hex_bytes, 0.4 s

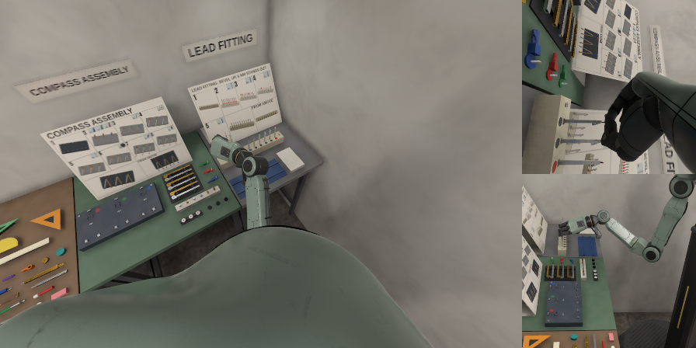R -165 617 567, -10 52 85, -96 -28 6, 0, tips 21 49 129, 26 60 130, 8 53 85, -13 49 75. Base. Head 14 56. Camera 1532, 0 83 56, 100 0 0

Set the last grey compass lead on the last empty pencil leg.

7F97EA7CA67B5788F2FFF800800800800800800800800800800800800800800800800800
